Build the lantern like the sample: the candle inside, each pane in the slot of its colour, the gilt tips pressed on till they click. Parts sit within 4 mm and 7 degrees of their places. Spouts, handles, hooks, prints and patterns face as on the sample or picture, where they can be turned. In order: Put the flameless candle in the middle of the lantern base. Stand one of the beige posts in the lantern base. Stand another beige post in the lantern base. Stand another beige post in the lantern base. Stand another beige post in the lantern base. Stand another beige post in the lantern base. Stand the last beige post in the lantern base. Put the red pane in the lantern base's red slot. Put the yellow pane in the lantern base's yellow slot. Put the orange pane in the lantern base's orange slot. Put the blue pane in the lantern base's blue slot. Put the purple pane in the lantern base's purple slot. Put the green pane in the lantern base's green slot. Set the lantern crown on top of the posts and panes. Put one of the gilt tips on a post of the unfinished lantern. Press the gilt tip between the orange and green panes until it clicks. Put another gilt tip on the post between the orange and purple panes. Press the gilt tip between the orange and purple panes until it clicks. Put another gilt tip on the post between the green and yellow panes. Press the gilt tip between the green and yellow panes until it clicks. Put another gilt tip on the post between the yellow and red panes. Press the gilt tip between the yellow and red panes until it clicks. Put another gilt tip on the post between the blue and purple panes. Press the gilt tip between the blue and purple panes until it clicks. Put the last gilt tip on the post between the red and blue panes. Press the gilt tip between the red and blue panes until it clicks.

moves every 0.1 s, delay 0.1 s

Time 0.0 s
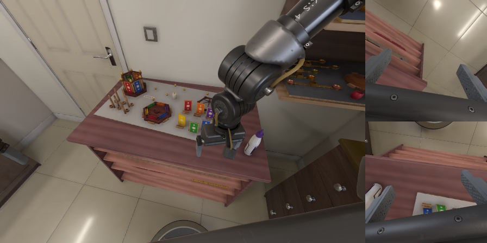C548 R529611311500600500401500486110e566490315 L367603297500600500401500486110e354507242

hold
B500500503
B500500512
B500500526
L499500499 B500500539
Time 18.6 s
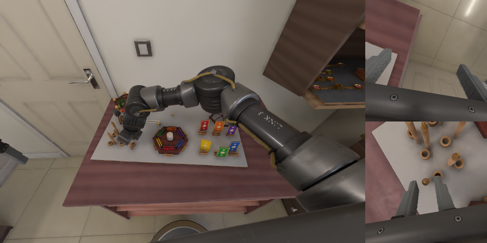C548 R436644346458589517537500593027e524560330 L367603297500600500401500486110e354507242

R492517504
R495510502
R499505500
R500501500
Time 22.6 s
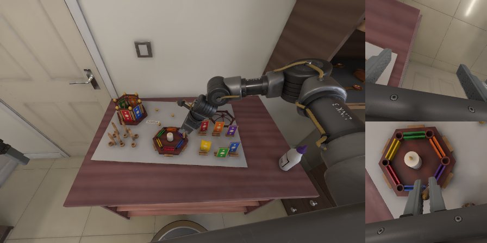C548 R499642359458589517537500593011e586558337 L367604297500600500401500486110e354508242

R500505499
R500506500
R500505500
R500505500
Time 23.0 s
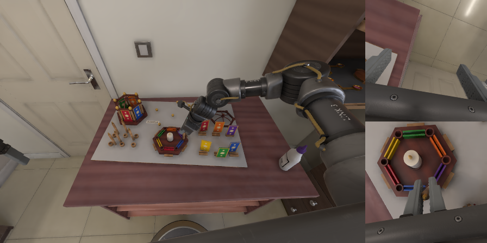C548 R499644359458589517537500593011e585559337 L367604297500600500401500486110e354508243

R500505500
R500507500
R500508500
R500509500
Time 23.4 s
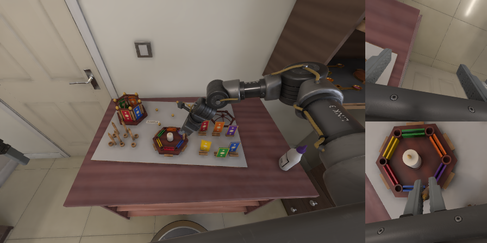C548 R499645359458589517537500593011e585560338 L366604297500600500401500486110e354508243

R500510500
R500511500
R500511500
R500511500
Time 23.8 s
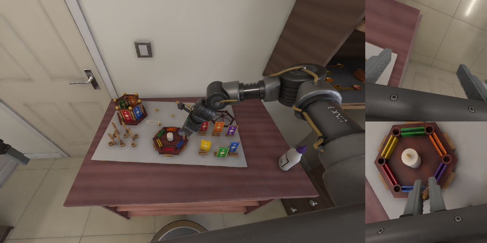C548 R499647360458589517537500593011e585562338 L366604297500600500401500486110e354508243

R501512500
R501513500
R500501502500500500500
R500501501
